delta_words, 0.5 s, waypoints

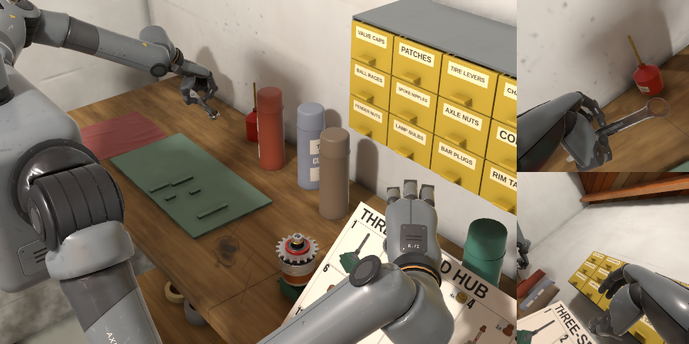R 179 599 775, 16 56 81, 8 -83 55, 45, tips 16 16 124, 26 77 125, 6 78 124, -15 78 121. L -196 802 1597, 0 100 2, -77 1 -64, 3, tips 17 -31 108, 25 -57 109, 6 -44 64, -14 -42 56. Base. Camera 1780, -3 54 84, 100 5 0

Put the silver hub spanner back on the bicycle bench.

R away 1 close 1t500500500i500500500m500500500r500500500 L left 8 down 58 away 38 ccw 10 tipright 1 close 3t502494497i500504498m500500500r500500501 B500500499
